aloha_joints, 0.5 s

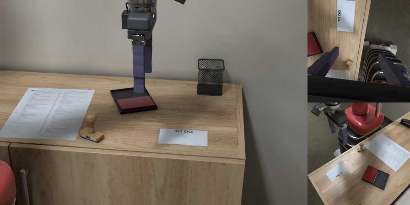R joints -37 15 98 0 67 37, 446 316 200, 0 0 -100, 0 -100 0, 104. Camera 607 -764 706, -11 88 -46, 99 13 0
[-0.640, 0.267, 1.703, -0.003, 1.172, 0.642, 0.81]

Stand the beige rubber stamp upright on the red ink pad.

[-0.809, 0.171, 1.953, 0.001, 1.012, 0.810, 0.55]
